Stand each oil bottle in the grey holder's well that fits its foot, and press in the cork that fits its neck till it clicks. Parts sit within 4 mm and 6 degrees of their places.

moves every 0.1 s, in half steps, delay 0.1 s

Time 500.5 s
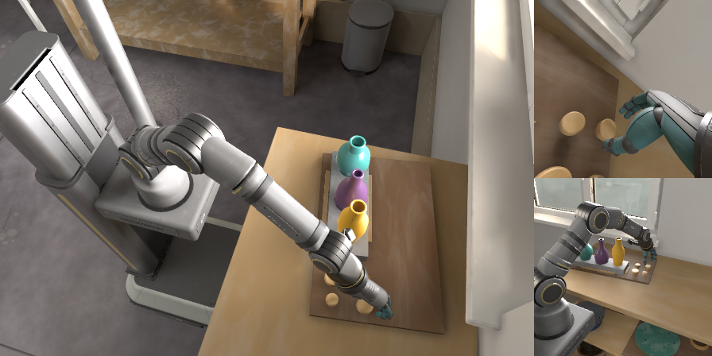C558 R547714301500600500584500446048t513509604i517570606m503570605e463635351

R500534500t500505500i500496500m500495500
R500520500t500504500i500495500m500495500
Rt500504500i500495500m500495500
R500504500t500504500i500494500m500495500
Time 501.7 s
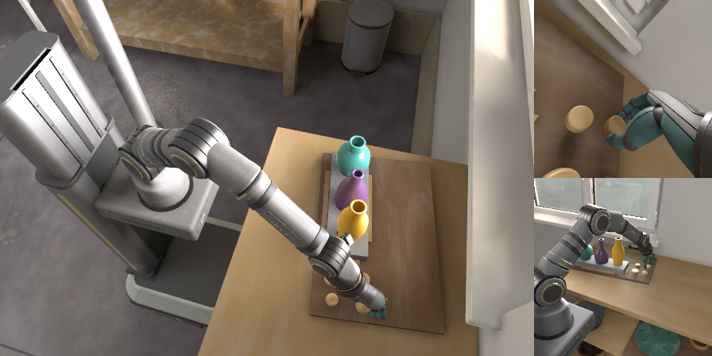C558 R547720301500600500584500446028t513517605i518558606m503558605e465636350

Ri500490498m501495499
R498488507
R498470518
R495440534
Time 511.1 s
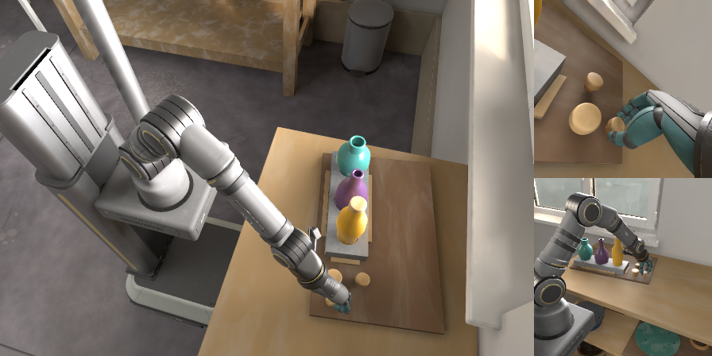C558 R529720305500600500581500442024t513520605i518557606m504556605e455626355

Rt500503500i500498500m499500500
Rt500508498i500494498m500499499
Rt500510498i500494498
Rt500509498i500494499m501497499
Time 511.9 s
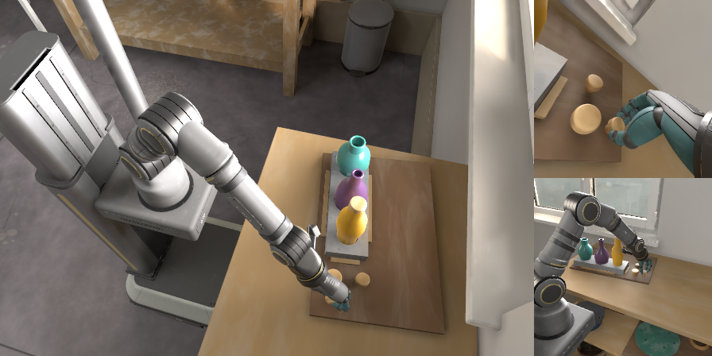C558 R528716306500600500582500443020t513522604i518555605m503554605e452624356

R475408576500490500500i499490497
R474406593500490500500t502516496i500489497m500495498
R479410605501488501500t502518495i500488497m500494498
R483414610501488501500
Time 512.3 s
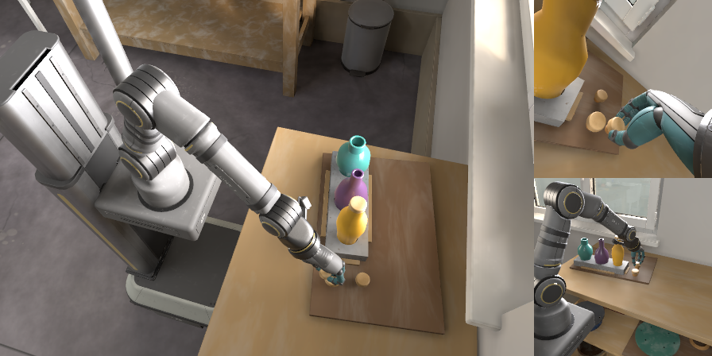C558 R524701320501600500585499448019t513523604i518555605m503554605e441617367

R488418615501488501500m501494498
R495422617501488501500i499487496
R503426621501488501500
R515430621501488501500
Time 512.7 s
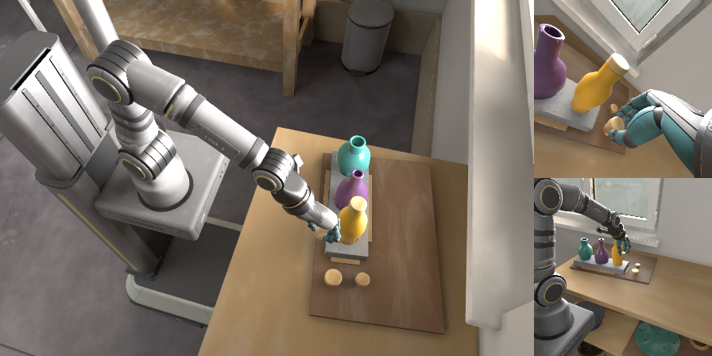C558 R522689338500600500588500453019t513523604i518555605m504554605e431613376

R529436619500488500500
R546442617500488500500
R566452607500488500500
R590466591501490501500
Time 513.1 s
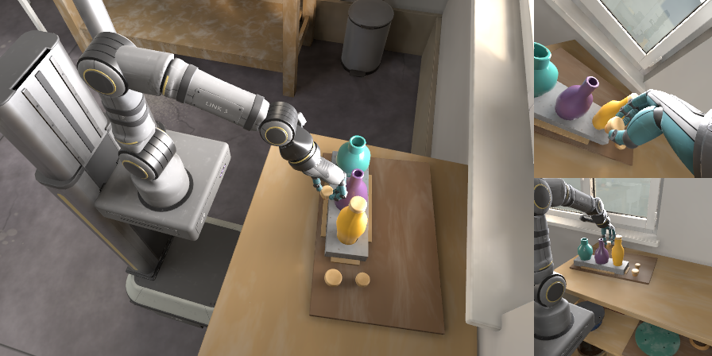C558 R527680355500600500591500459019t513523604i518555605m504554605e427613379

R598480568501490501500
R594494545500492500500
R570502524
R542504511
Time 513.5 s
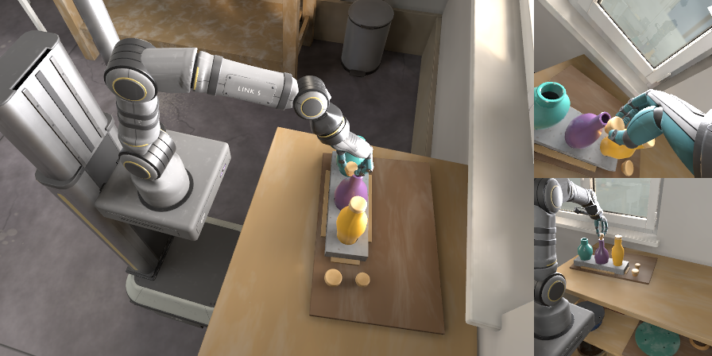C558 R542677366499600500593501463019t513523604i518555605m504554605e438615377

R518502502501498499500
hold
hold
hold
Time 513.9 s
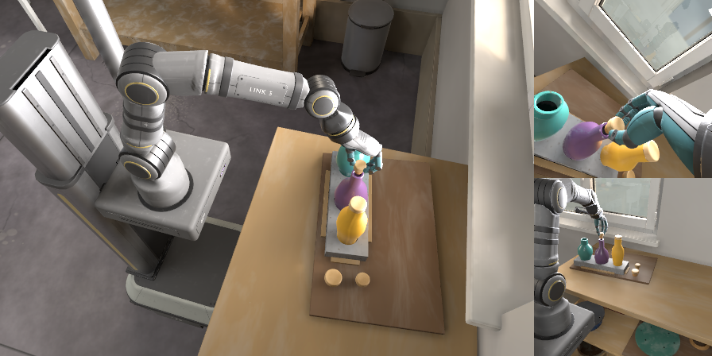C558 R545677367500600500593500464019t513523604i518555605m504554605e443616375

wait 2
R499500499499500496500
R499502499497500494500
R499506499
R500508497
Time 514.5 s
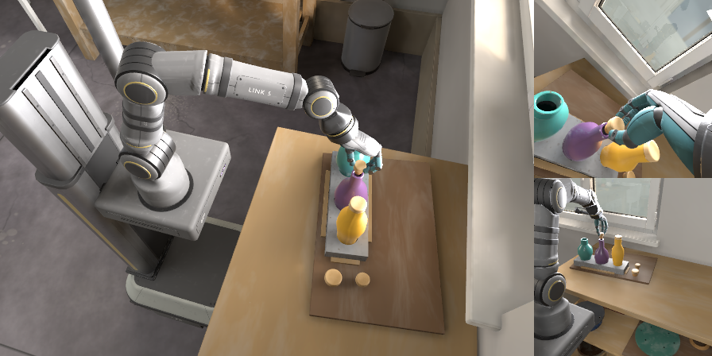C558 R545677367501600500593499464019t513523604i518555605m504554605e442616376

R500510497
R500510497
hold
hold
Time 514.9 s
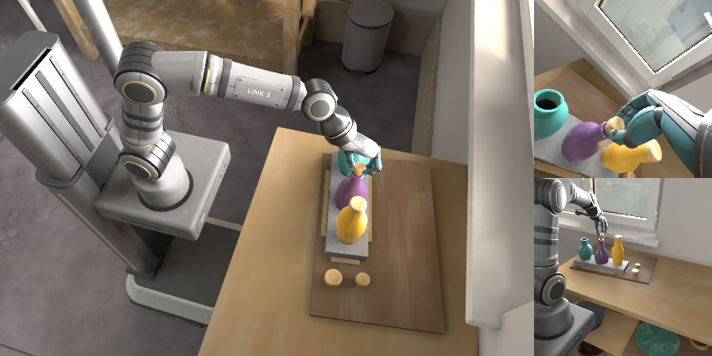C558 R545679367502600499593498464019t513523604i518555605m504554605e442616376

R500502500
hold
hold
R500500497
R500506497t503526490i498482493m500491497
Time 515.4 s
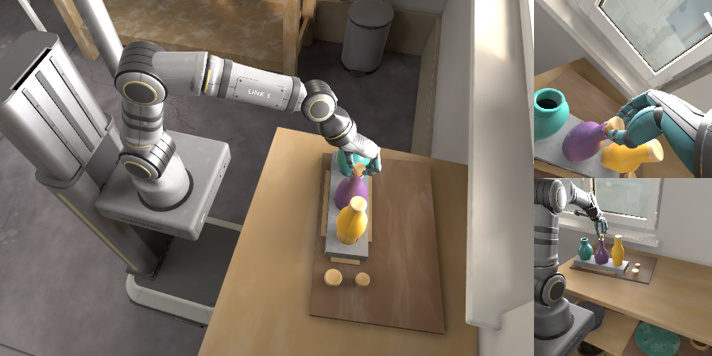C558 R545680367502600499593498464019t513523604i518555605m504554605e442616376

R500516497t503528488i498480492m500490496
R501526499t504530488i499479492m501489496
R500532500
R500534500t503529488
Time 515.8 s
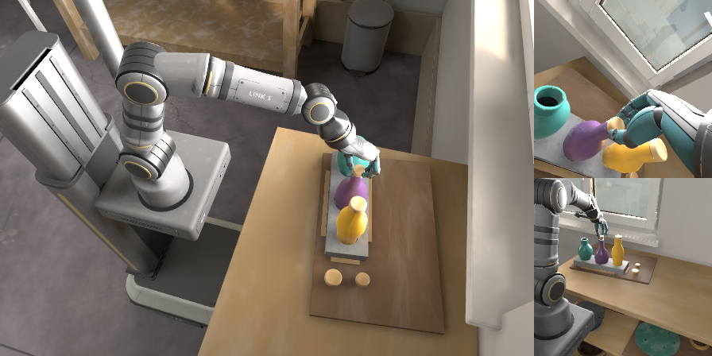C558 R545683367502600499593498464018t514523604i518555605m504553605e443616376

R499532499t503530487
R500536500
hold
R501526499
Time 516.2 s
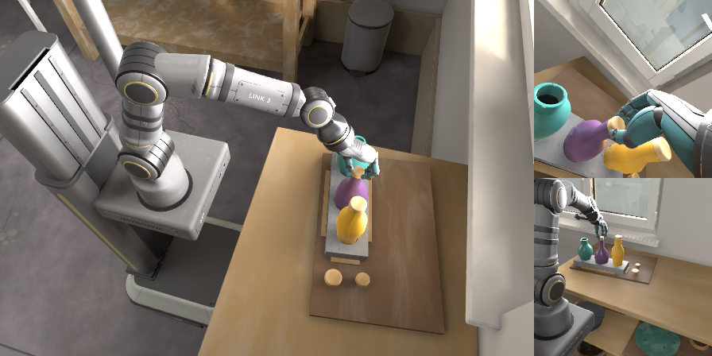C558 R545684367504600499593496464018t514523604i519555605m504554605e443616376

R501512499
R500500500
R500490500
R500486500
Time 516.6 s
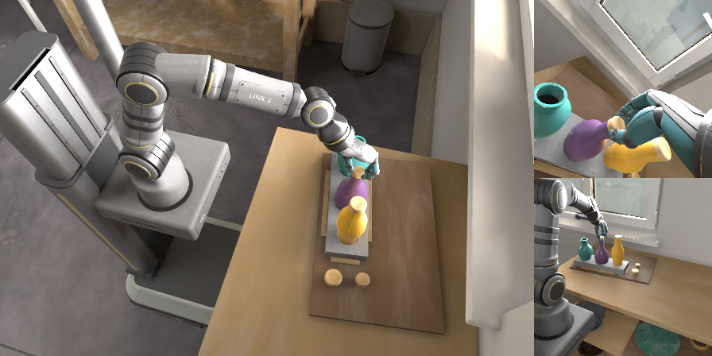C558 R545683367503600499593497464018t514523604i519555605m504554605e443616376

hold
hold
hold
hold
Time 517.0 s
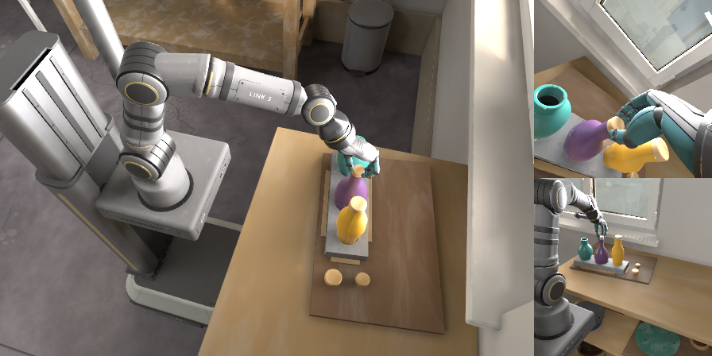C558 R545682367502600499593498464018t513523604i519555605m504553606e443616376

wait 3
R500502497
R500506497t502523491i498485494m500492496
R500508497t501508498i499495499m500497499
R500506500t500499500i500501500m500501500
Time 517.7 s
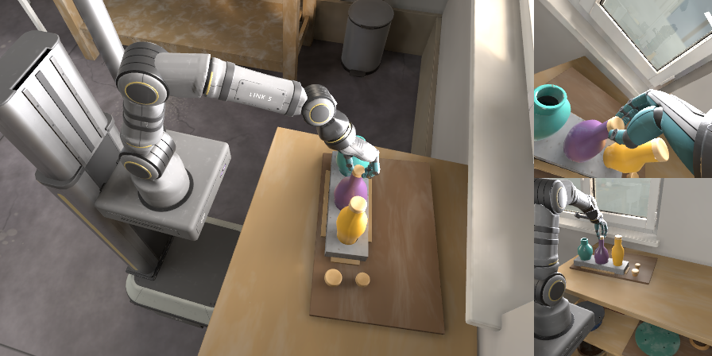C558 R545683367502600499593498464018t513523604i518555605m504553606e443616376

Rt500499500i501501500m500502500
Rt500499500i501502500m500502500
Rt500499500i500502500m500503500
Rt500496500i500505500m500506500
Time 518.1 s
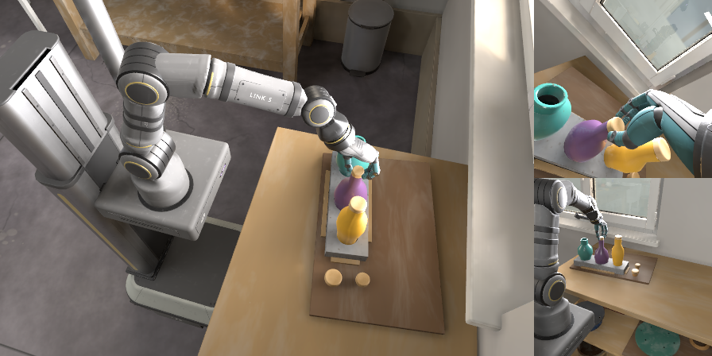C558 R545683367502600499593497464023t513520605i519557606m504555606e443616376

Rt500491500i499508500m500509500
Rt500493500i499506500
Rt500497500
R500498497m500501500
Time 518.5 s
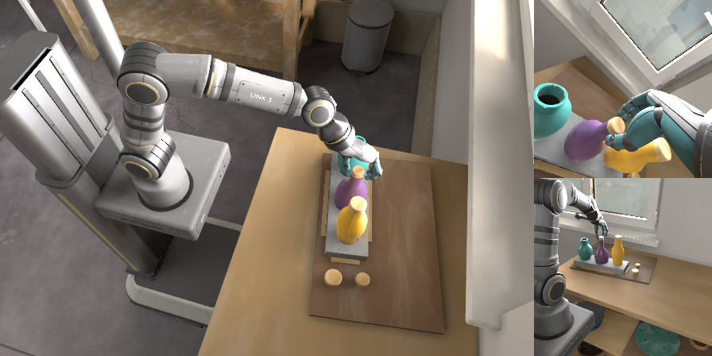C558 R545683367502600499593498464039t513513605i518564606m504564606e443616376

R492482494t500496500i500505500m500505500
R479464489500502500500t500493500i500508500m500508500
R446464476500504500500
R414476461500508500500
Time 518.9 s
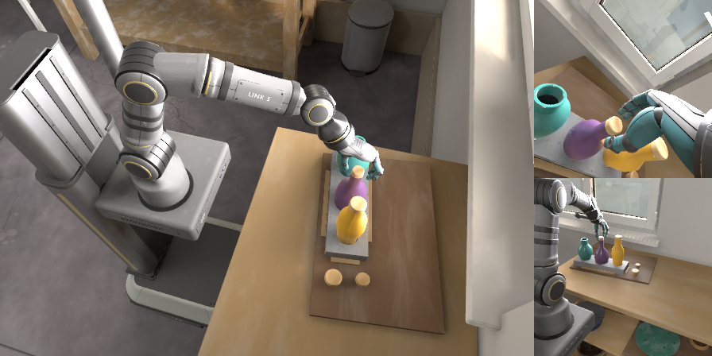C558 R544681366502600499593498464046t513510605i518569606m504569606e442616376

R395506446501508501500
R393532432501508501500
R411556419501508501500
R429570408500510503500
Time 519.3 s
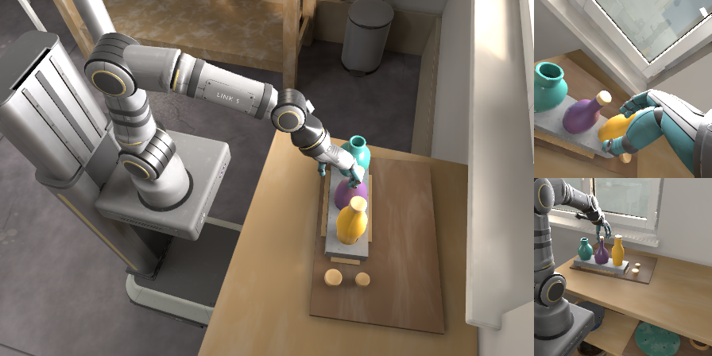C558 R528681358502600499592498460053t513506605i518572606m504572606e427613380

R455580398500510503500
R478584394500508503500
R500588390500508503500
R519586389500508503500
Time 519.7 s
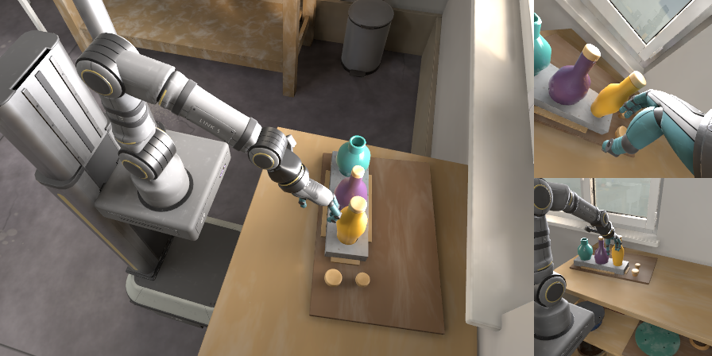C558 R521694342501600500590499456054t513506605i518572606m504573606e431614376

R533584390501510501500
R544580393501510501500
R546568408500508500500e576540429
R542554427e560538441
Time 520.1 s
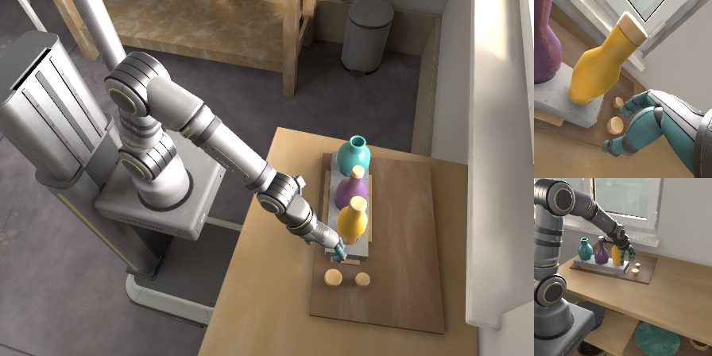C558 R526707325500600501587501451054t513506605i518572606m504573606e446618365

R529534455499504499500e538526461
hold
R506506492
hold
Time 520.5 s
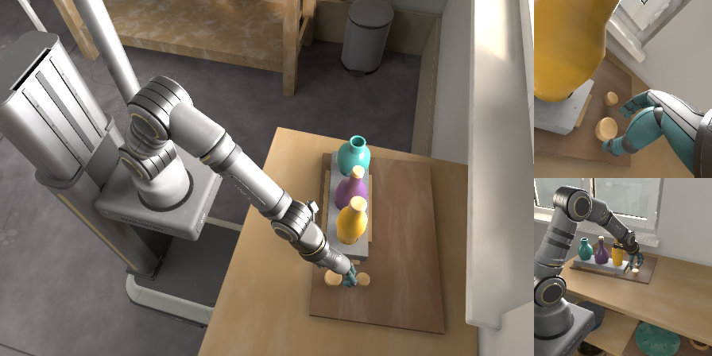C558 R530713317500600500586500449054t513506605i518572606m504573606e450622360

hold
hold
R500518500t500501500m500499500
R501536501t500506500i500498500m500498500
R503542500t500502500i500499500
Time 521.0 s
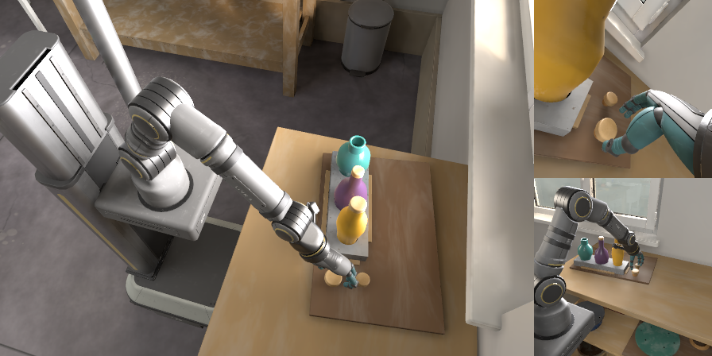C558 R530714317500600500586500449053t513507605i518572606m504572606e451622360

R503536500t500504500i500496500m500495500
R500522500t499504500i500496500m500495500
R500512500i500496500m500494500
Rt500504500i500495500m500494500
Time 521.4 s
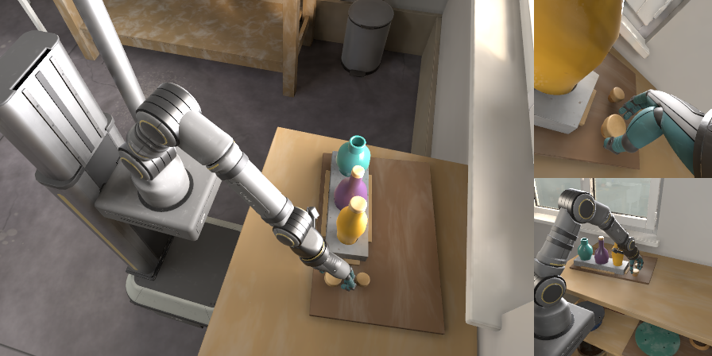C558 R531719317500600500586500449043t513512605i518568606m504567606e453624359

Rt500504500i500495500m500494500
Rt500504500i500495500m500494500
Rt500504500i500494500m500494500
Rt500499500i500494500m500499500
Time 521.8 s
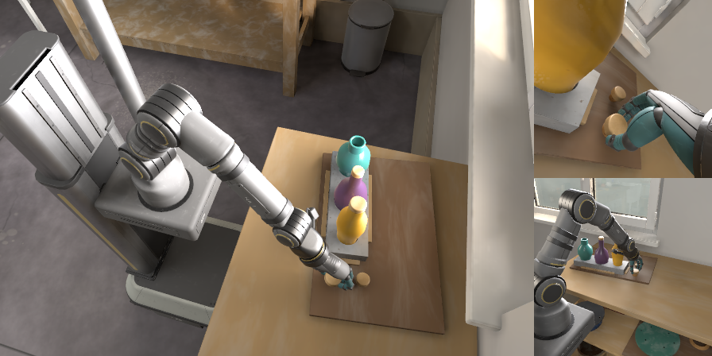C558 R531720317500600500586500449035t513515605i518563606m504561606e454624359

Rt500504499i500497499m500497499
Rt501513497i500494498m500495498
Rt501520496i500491498m500494498
Rt501515497i499492498
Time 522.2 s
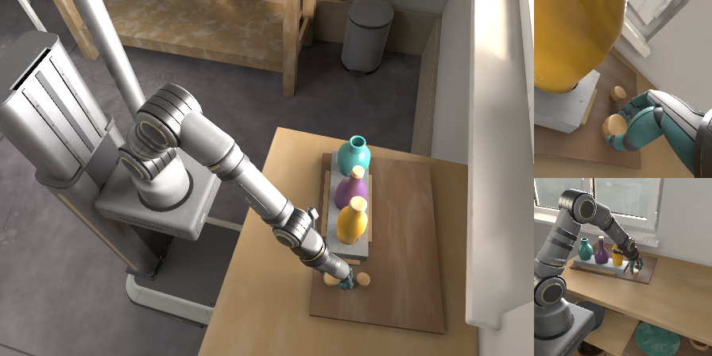C558 R531720317500600500586500449032t513515604i518561605m504560606e454624359

hold
R491492505500498500500
R478478517500496500500
R462458539500492500500
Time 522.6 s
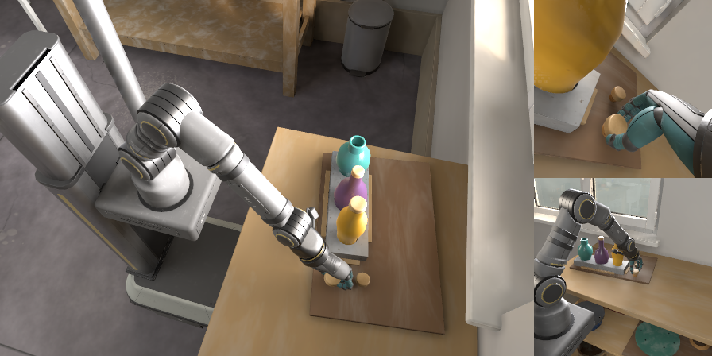C558 R530719318500600500586500450032t513516604i517561605m503560606e452623359

R451440562500490500500
R450426582501488501500
R455420597501486501500t501516497i500490498m500494498
R464418604501484501500t501518496i500489498m500493498
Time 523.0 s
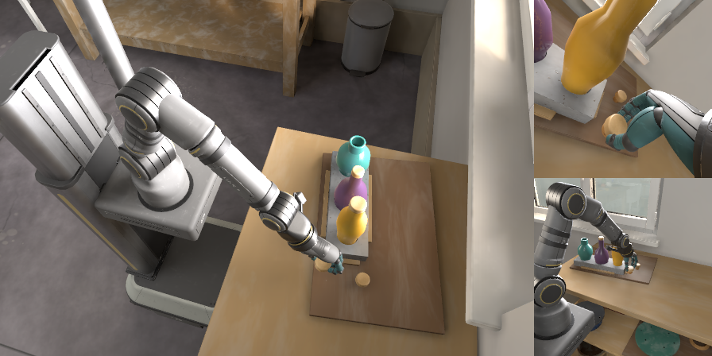C558 R523710328501600500589499454032t513516604i517561605m503560606e440616368

R475420611501484501500t501520495i500488497
R488422615501484501500
R501424618501484501500
R512428621501486501500m501492497
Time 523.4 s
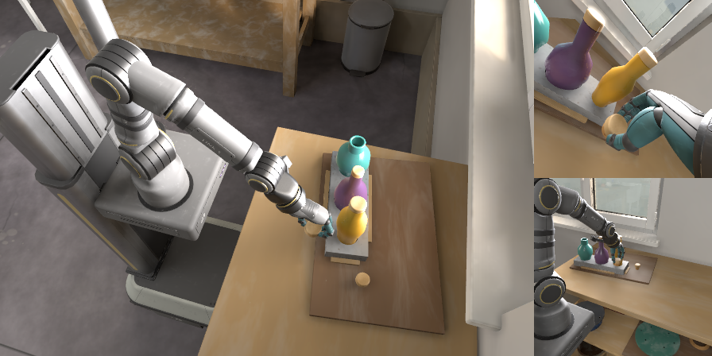C558 R519697345501600500593499462031t513516604i518560605m503560606e428613379

R525430620500486500500
R536436621500486500500
R547444619500484500500
R562454614501484501500
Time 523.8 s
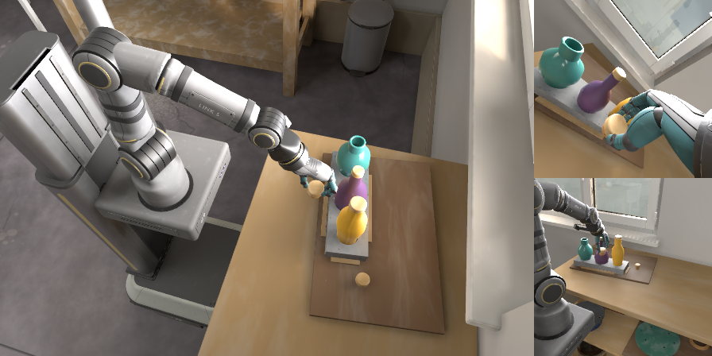C558 R523686364500600500595499470031t513516604i518560605m504560605e425613383

R575462610501484501500
R588474601501486501500
R598484595501486499500
R598494579501488499500
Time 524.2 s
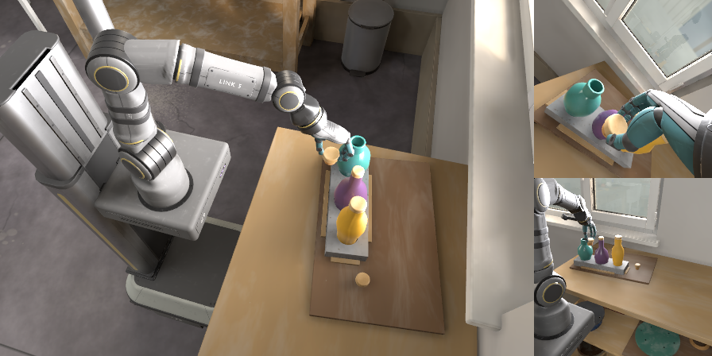C558 R533681380499600500597501477031t513516604i518560605m504560605e431613380

R587502561501488499500
R564506539
R539504519
Rt501517497i499490498m500494498
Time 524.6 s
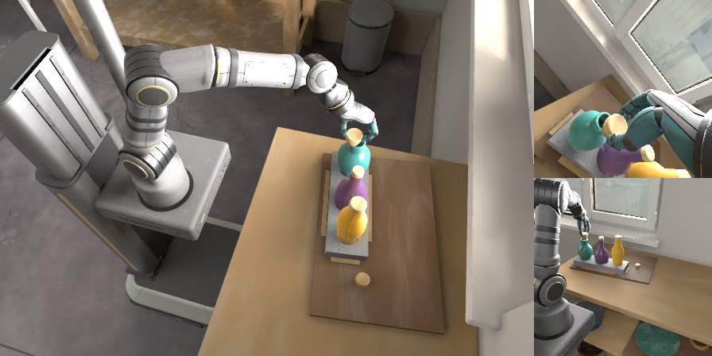C558 R548681392499600500599501484031t513516604i518560605m504560605e448618374

Rt501514497i499492498m500495498
R501500499
hold
hold
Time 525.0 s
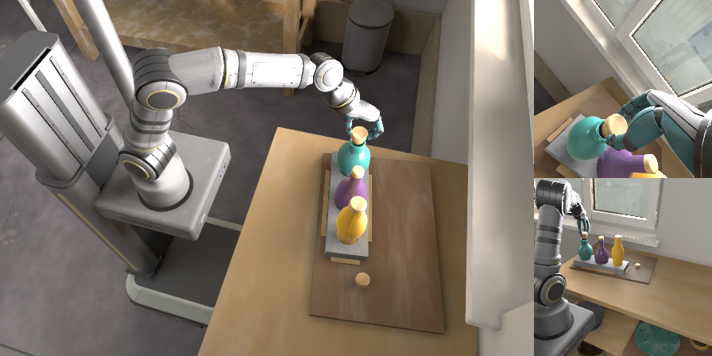C558 R549681392499600500599501484032t513516604i518561605m503560605e448618374

hold
R500502500499500496500
R500504500
R500506500499500496500
R500510500
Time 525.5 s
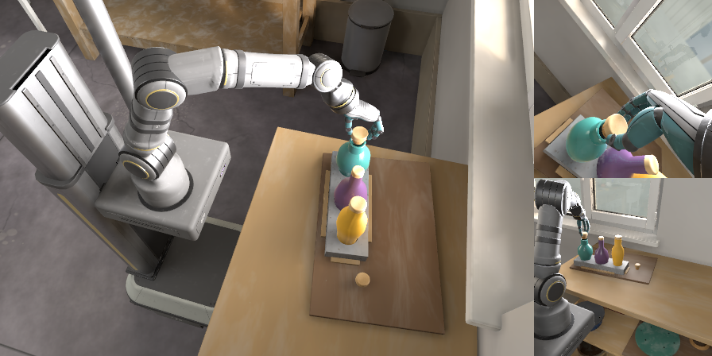C558 R549681393501600500599499484032t513516604i518561605m503560605e448618375

R500510500
R500510500
R500508497
hold
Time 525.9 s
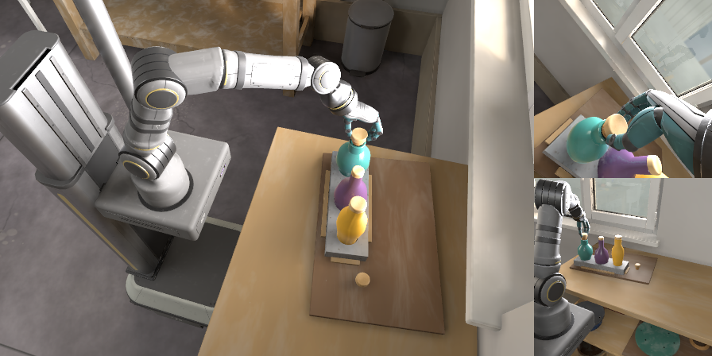C558 R549683393502600499599498484032t513516604i518561605m503560605e448618375

hold
hold
hold
R500510500t501520495i500488497m501492498
R500522500t502522495i500486497
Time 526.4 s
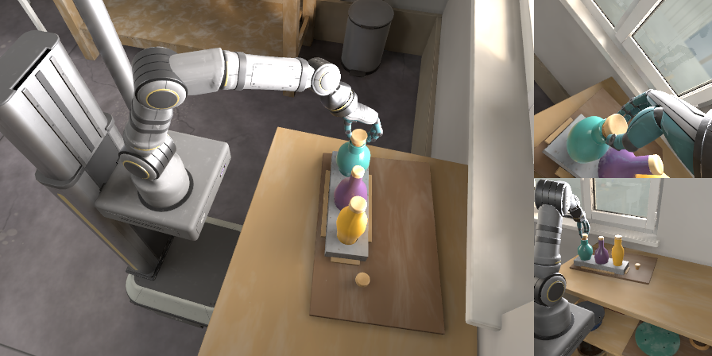C558 R549683393502600499599498484032t513516604i518561605m503560605e448618375

R500530500t502523494m500491498
R499532499
R499532499
R499534499t502524493i499485496
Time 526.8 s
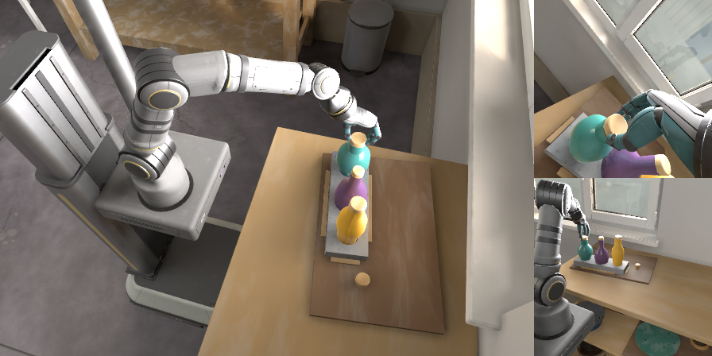C558 R549687393502600499599498484031t512516604i519560605m503560606e449618375

R500534497t503527492i498483495m501489497
R500528497t503530490i499481494m501488496
R500514497t503531490i499480494
R500502497
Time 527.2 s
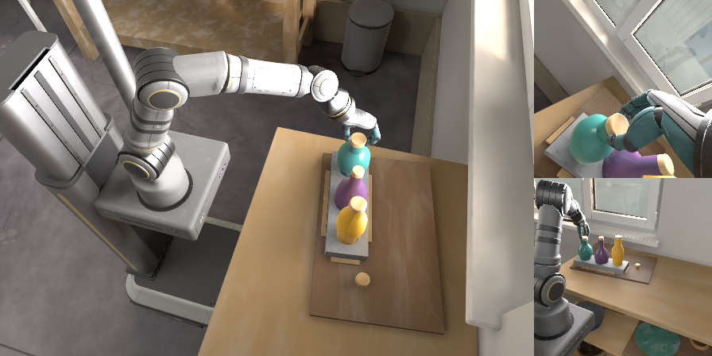C558 R549688393503600499599497484031t512516604i519560605m503560605e450618375

R500492497
R499484499
R499484499
Rt503529491i498483495m500489496
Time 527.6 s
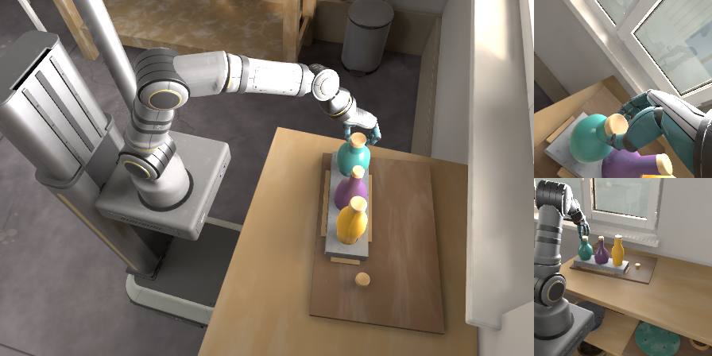C558 R549687393502600499599498484031t512516604i519559605m503559605e449618375

Rt503530490i498482494
Rt504532489i499481494m501488496
hold
hold
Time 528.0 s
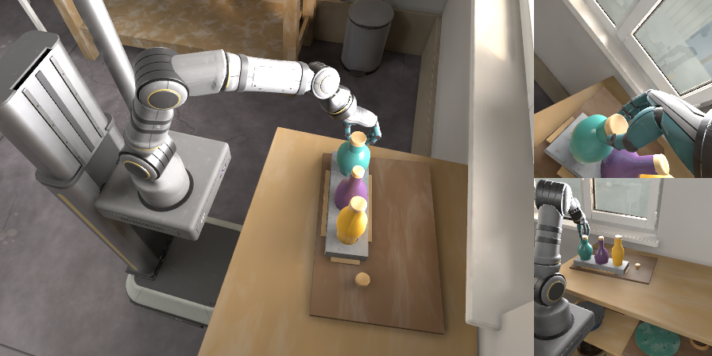C558 R549686393502600499599498484031t512516604i518560605m503559605e449618375

hold
hold
hold
R501502499
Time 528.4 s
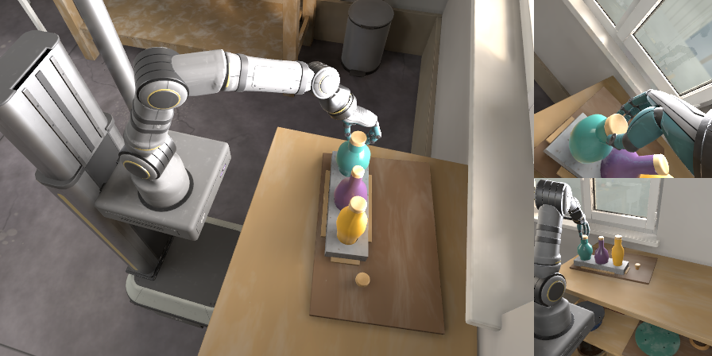C558 R549686393502600499599498484031t512516604i519560605m504559606e449618375

R501506499t502524493i498485496m500491497
R500508497t501509499i499495499m500497499
R499506499t500499500i500501500m500501500
Rt500499500i501501500m500501500
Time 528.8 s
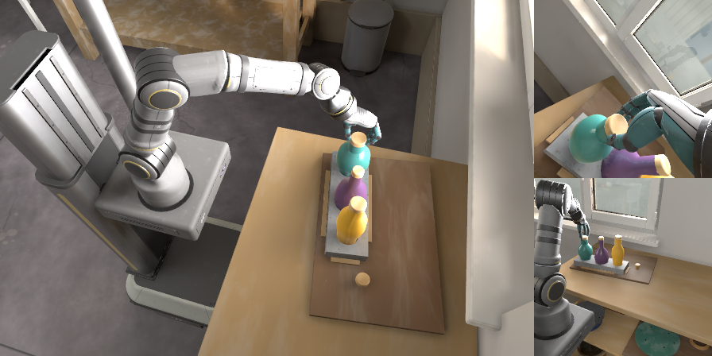C558 R549687393502600499599498484033t512515605i519560605m503560606e449618375

Rt500499500i501502500m500502500
Rt500499500i500502500m500502500
Rt500496500i500505500m500506500
Rt501493500i499509500m500509500
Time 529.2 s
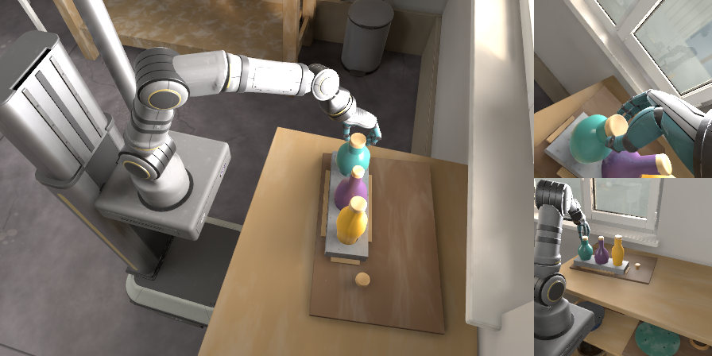C558 R549687393502600499599498484039t512512605i519564605m503564606e449618375

Rt501495500i499507500
hold
Rt500501500i499500500m500500499
R500484497t500495500i499505500m500505500
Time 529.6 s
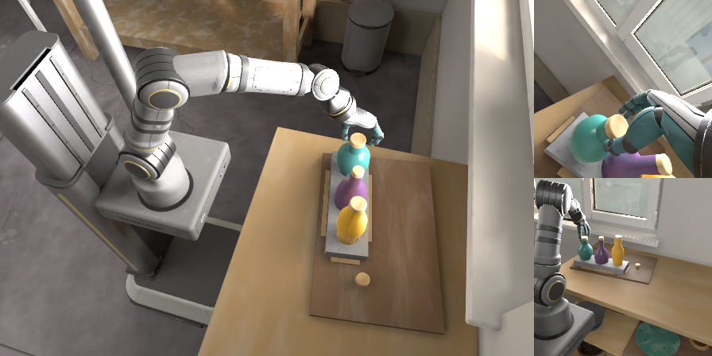C558 R549687393502600499599498484050t513508605i518570605m503571606e449618375

R499462499t500494500i500506500m500506500
R489434497
R472412496i500503500
R449408494
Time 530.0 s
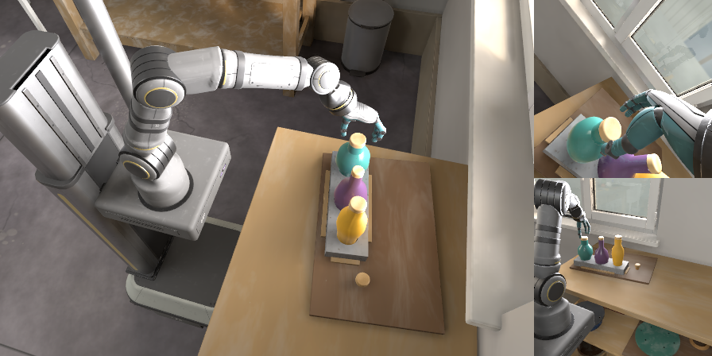C558 R548679392502600499599498484061t513502605i518576606m503576606e446617375

R432416493
R430438493
R438456494
R456474493
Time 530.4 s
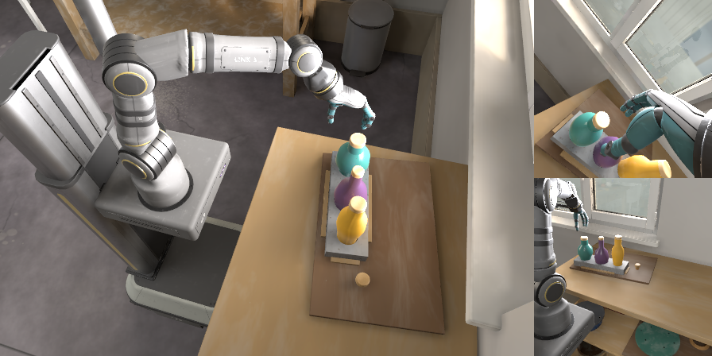C558 R537668392502600499599497484062t513502605i518577606m503576606e433614380

hold
hold
hold
hold
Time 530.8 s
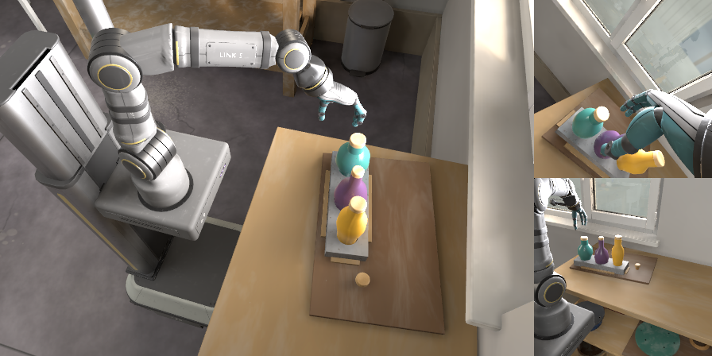C558 R534666391502600500599498484062t513502605i518577606m503576606e430613382

hold
hold
hold
hold
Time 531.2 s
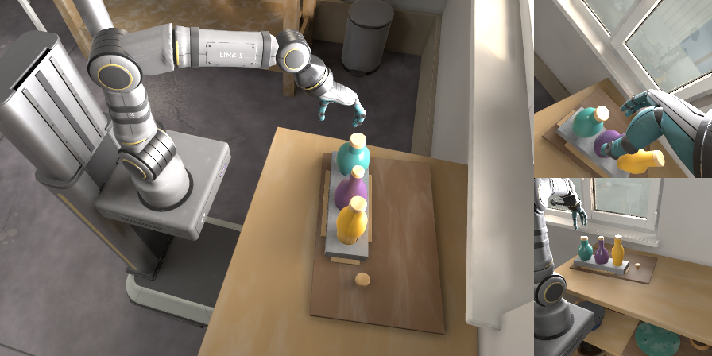C558 R534666391502600499599498484062t513502605i518577606m503576606e430613382

hold
hold
hold
hold
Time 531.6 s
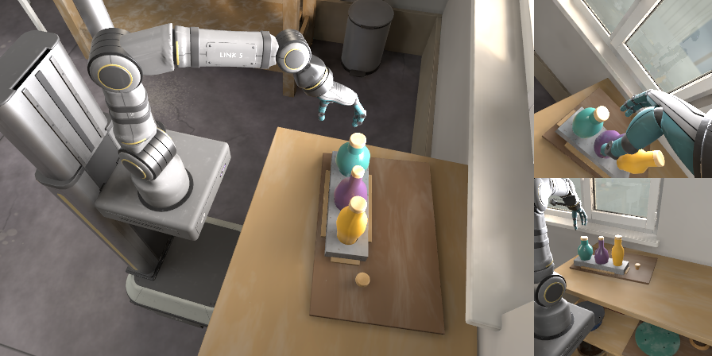C558 R534666391502600499599498484062t513502605i518577606m503576606e430613382

done
